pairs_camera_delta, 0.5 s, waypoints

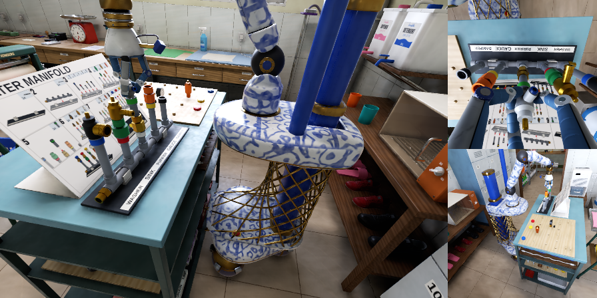R -243 -156 551, -5 82 57, -65 41 -64, 18, tips 0 -7 139, 2 25 141, -10 -16 133. Base. Camera 1235, 6 -81 -58

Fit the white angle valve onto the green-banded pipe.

position x=-5 y=-1 z=+0 rotation rx=+0.2 ry=+0.0 rz=+0.7 grip=-6 thumb thumb_x=+0 thumb_y=-1 thumb_z=+0 index index_x=+1 index_y=+1 index_z=+0 middle middle_x=+0 middle_y=+0 middle_z=+1 | base forward=+0 left=+0 turn_left=+0.0
